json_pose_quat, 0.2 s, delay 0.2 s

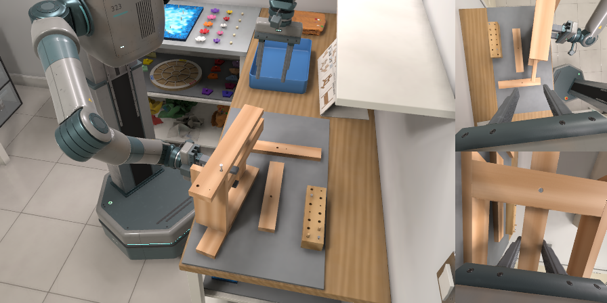R 662 -99 949, 94 33 0, 0 0 100, 50. L 582 151 1143, 1 -14 -99, -82 -57 7, 65. Base. Camera 1176 -662 1818, -49 51 -71, 73 68 -1
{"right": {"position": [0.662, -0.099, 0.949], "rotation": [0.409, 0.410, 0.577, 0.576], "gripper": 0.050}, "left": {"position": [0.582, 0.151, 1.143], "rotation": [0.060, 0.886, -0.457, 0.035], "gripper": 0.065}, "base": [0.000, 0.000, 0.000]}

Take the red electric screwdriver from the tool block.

{"right": {"position": [0.661, -0.097, 0.951], "rotation": [0.410, 0.410, 0.576, 0.576], "gripper": 0.040}, "left": {"position": [0.544, 0.243, 1.121], "rotation": [0.180, 0.958, -0.208, 0.084]}}
